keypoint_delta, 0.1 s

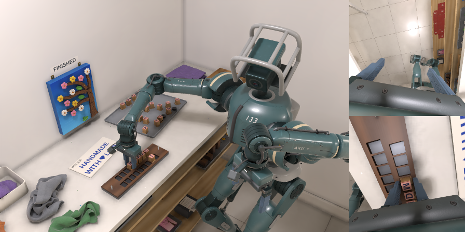R -215 1088 1129, 0 100 0, -80 0 60, 33. L 201 763 664, 0 100 0, -48 0 88, 110. Base. Camera 1927, -1 59 81, 100 1 0

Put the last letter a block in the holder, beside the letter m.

R500495499500500500500500500 L500500500 B500500500
